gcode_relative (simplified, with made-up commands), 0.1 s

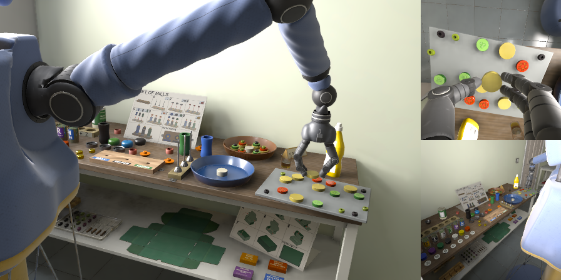R 380 -922 101, 0 -1 -100, 20 98 -1, 39, tips 0 -31 177, 15 30 178, -15 31 178. Base. Camera -792 -680 577, 94 10 -32, 12 -99 5

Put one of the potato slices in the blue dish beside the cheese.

G91 G1 X10.9 Y19.3 Z0.9 A0.0 B0.0 C0.0 S24.2
